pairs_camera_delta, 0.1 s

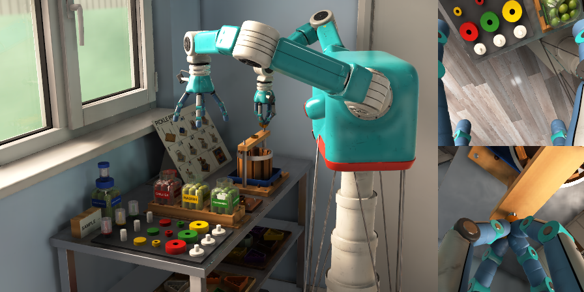R 179 -97 2237, 2 96 27, -84 -13 52, 2, tips 0 -10 122, 8 0 122, 0 5 120, -9 0 122. L -52 -81 1650, 2 96 27, 5 -27 96, 126, tips 0 73 123, 73 0 123, 0 -73 123, -73 0 123. Base. Camera 732, -1 -96 -27

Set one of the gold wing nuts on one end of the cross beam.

R: position x=-1 y=+3 z=+2 grip=-2 thumb thumb_x=+0 thumb_y=+2 thumb_z=-1 index index_x=-5 index_y=+0 index_z=-2 middle middle_x=+0 middle_y=-1 middle_z=-1 ring ring_x=+6 ring_y=+0 ring_z=-3 | L: position x=+0 y=+0 z=+0 | base forward=+0 left=+0 turn_left=+0.0
